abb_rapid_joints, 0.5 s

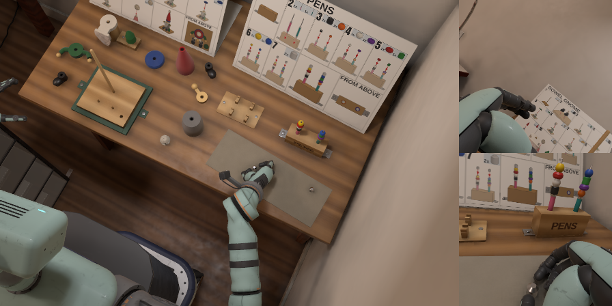R joints 11 33 -20 108 24 -67 104, 504 -239 4, 34 44 -83, 79 -62 0, 12, tips 14 22 91, 15 57 92, 5 37 62. L joints -35 32 13 137 53 -3 72, 350 329 210, 72 -69 -1, -69 -72 -9, 81, tips 13 10 103, 18 -89 104, 3 -89 105. Torso joints 247. Base. Camera 141 -353 1368, 26 13 -96, 44 -90 -1
T_ROB_R: MoveAbsJ [11.4,33.4,-19.9,108.1,23.9,-67.4,104.2], vmax, fine, tool0;
T_ROB_R: g_MoveTo 11.8;
T_ROB_R: Set_thumb [14.5,22.2,90.6];
T_ROB_R: Set_index [14.6,56.5,91.9];
T_ROB_R: Set_middle [5.3,36.8,62.1];
T_ROB_L: MoveAbsJ [-34.6,32.2,13.2,136.9,52.9,-3.5,71.7], vmax, fine, tool0;
T_ROB_L: g_MoveTo 80.6;
T_ROB_L: Set_thumb [12.7,10.3,103.3];
T_ROB_L: Set_index [17.8,-89.0,104.3];
T_ROB_L: Set_middle [3.4,-89.5,105.3];
Set_torso [246.9];
Set_base [0.0,0.0,0.0];

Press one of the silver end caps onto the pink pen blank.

T_ROB_R: MoveAbsJ [11.3,33.4,-19.8,108.2,23.9,-67.4,104.3], vmax, fine, tool0;
T_ROB_R: g_MoveTo 3.2;
T_ROB_R: Set_thumb [14.5,27.2,90.6];
T_ROB_R: Set_index [15.6,48.3,92.0];
T_ROB_R: Set_middle [5.3,36.8,61.8];
Set_base [0.0,0.1,0.0];
